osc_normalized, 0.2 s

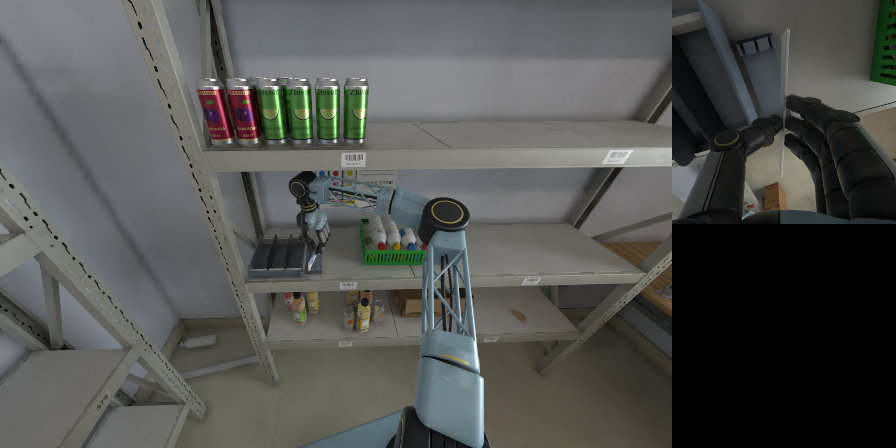R 763 59 1038, -5 -11 -99, -50 -86 12, 0, tips 0 -12 175, 30 9 178, 0 9 178, -30 10 178. Base. Head -15 34. Camera 26 179 1651, 80 -22 -56, -27 -96 0

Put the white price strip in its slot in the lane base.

[-0.075, 0.075, 0.011, -0.013, -0.001, -0.217, 1.00, 0.000, 0.000, 0.000, 0.000, 0.000, 0.000, 0.000, 0.000, 0.000, 0.000, 0.000, 0.000, 0.000, 0.000, 0.000, 0.000, 0.000]
